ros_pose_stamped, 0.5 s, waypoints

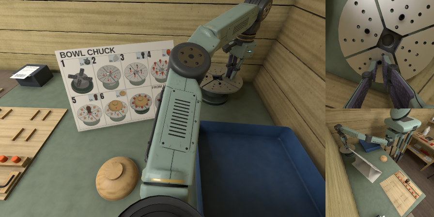R 801 -329 975, 0 0 -100, 96 29 0, 12. Base. Head -2 45. Camera 237 -3 1332, 71 -2 -71, -3 -100 0
pose: {position: {x: 0.8006, y: -0.3288, z: 0.9753}, orientation: {x: 0.594, y: 0.805, z: -0.002, w: 0.001}}
gripper: {position: 0.0121}
base: {forward: 0.0000, left: 0.0000, turn_left: 0.000}
head: {pan: -0.035, tilt: 0.785}

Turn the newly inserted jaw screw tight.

pose: {position: {x: 0.7948, y: -0.3269, z: 0.9755}, orientation: {x: 0.880, y: 0.475, z: 0.000, w: 0.001}}
gripper: {position: 0.0000}
base: {forward: 0.0000, left: 0.0001, turn_left: 0.000}
head: {pan: -0.037, tilt: 0.786}
